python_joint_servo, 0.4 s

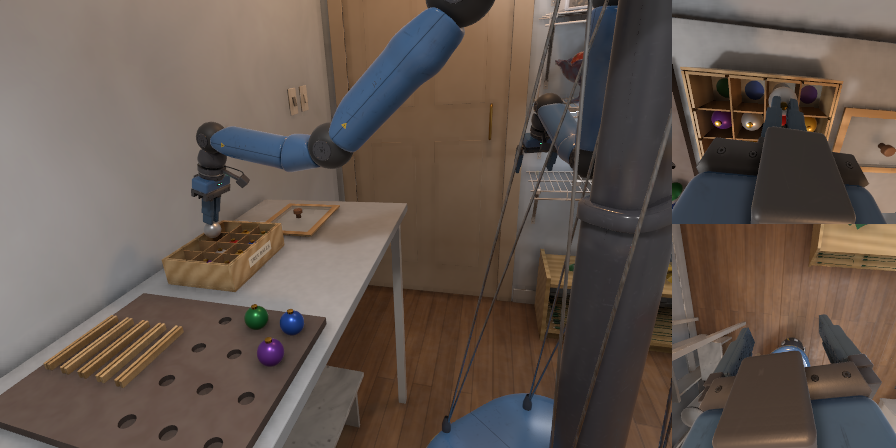R joints 33 -4 117 0 -93 0, 412 -432 80, 29 -19 -94, -54 -84 0, 94. L joints 38 40 60 0 -84 -1, 587 610 117, 22 17 -96, 61 -79 -1, 11. Torso joints 781. Base. Camera -489 751 477, 84 -40 -37, -46 -88 -9
right.servo_j([0.578, -0.066, 2.037, 0.002, -1.621, -0.006])
right.gripper.move(0.094)
left.servo_j([0.661, 0.698, 1.055, -0.003, -1.472, -0.009])
left.gripper.move(0.011)
torso.move(0.781)
base.move(0.000, 0.000, 0.000)

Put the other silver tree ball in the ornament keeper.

left.servo_j([0.660, 0.691, 0.929, -0.006, -1.334, -0.008])
left.gripper.move(0.009)
